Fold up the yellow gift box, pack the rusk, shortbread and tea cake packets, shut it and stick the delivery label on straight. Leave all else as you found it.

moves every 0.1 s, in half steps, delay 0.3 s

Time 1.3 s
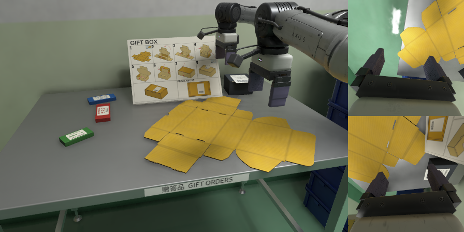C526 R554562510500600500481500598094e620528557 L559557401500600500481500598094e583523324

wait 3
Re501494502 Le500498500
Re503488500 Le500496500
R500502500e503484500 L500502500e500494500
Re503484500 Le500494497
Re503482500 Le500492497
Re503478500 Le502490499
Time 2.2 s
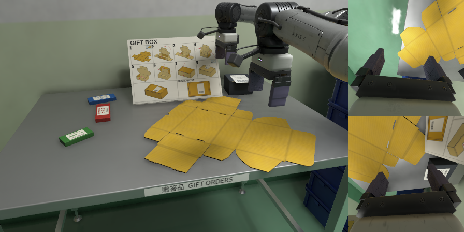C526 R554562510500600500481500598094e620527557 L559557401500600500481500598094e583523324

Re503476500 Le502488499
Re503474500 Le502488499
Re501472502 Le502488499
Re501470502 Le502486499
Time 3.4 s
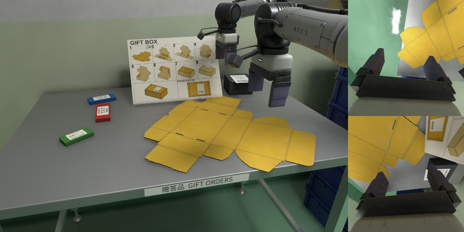C526 R554562510500600500481500598094e621510557 L559557401500600500481500598094e583514323

Re496468498 Le503482500
Re496470498 Le504484502
Re495468497 Le504482502
Re492466497 Le504478502
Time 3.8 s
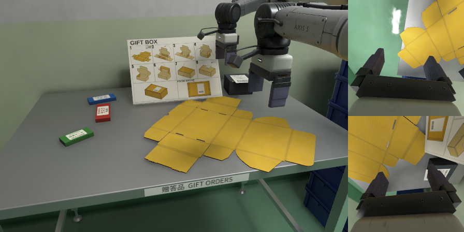C526 R554562510500600500481500598094e620502557 L559557401500600500481500598094e584510323

Re492468497 Le504478502
Re495470497 Le504480502
Re493472495 Le505480503
Re492470497 Le505480503
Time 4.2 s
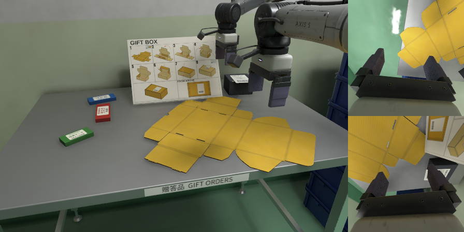C526 R554562510500600500481500598094e618496556 L559557401500600500481500598094e585506323

Re492472497 Le505480503
Re493472495 Le505480503
Re492472494 Le505480506
Re492472494 Le505478506
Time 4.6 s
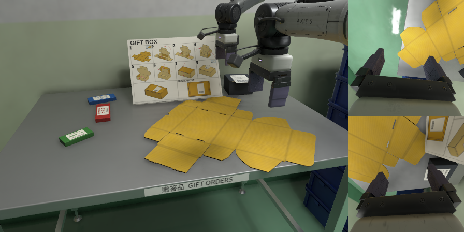C526 R554562510500600500481500598094e617489555 L559558401500600500481500598094e586502324

Re492472494 Le505478506
Re492474494 Le505478506
R500498500e492478494 Le505480506
Re493480495 Le504484505
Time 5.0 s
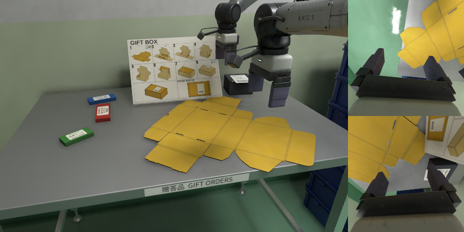C526 R554562510500600500481500598094e615484554 L559558401500600500481500598094e587498325

Re493484495 L500498500e504486505
Re496486495 Le504488505
Re496488495 L500498500e504488505
Le503490503
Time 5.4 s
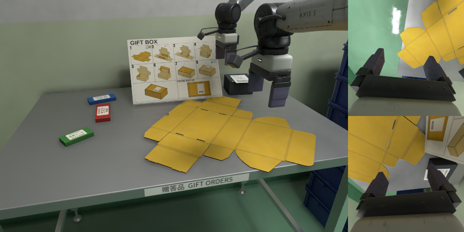C526 R554562510500600500481500598094e613479553 L559558401500600500481500598094e588494326

hold
R500498500e499492498 Le501494502
Re499492498
hold
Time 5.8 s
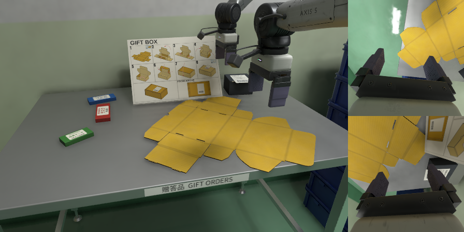C526 R554562510500600500481500598094e612476552 L559557401500600500481500598094e589491327

hold
hold
hold
hold
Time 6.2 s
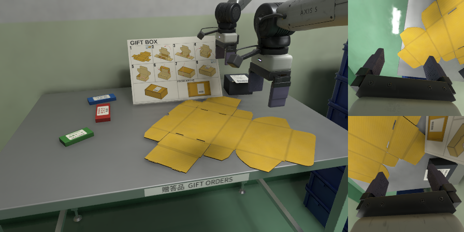C526 R554562510500600500481500598094e612475551 L559558401500600500481500598094e589490328

L500498500
hold
B502500497
B505500491
B508500483
B512500476
B516500469
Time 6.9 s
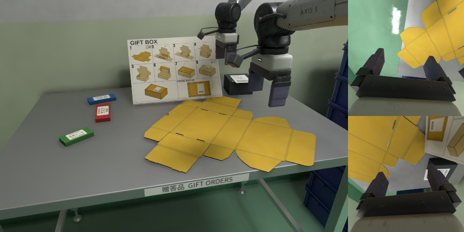C526 R554562510500600500481500598094e612475552 L559557401500600500481500598094e588490328

B519501462
B523502456
B527503450
B531504444
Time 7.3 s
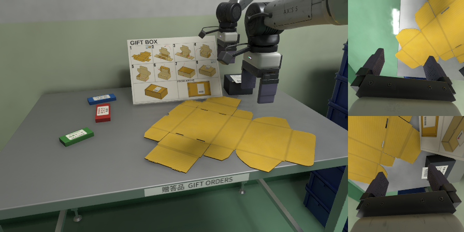C526 R556562517500600500487500599094e617475554 L554557408500600500487500599094e578490332

B534506439
B538508434
B541511430
B545514425
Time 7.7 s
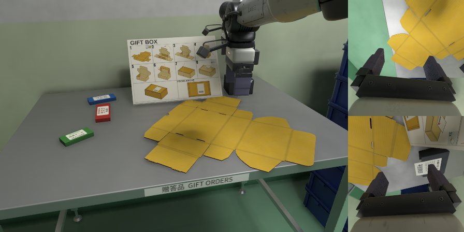C526 R562562529500600500502500600094e627475558 L544557421500600500502500600094e557490343

B547517422
B548521419
B548525416
B549529414
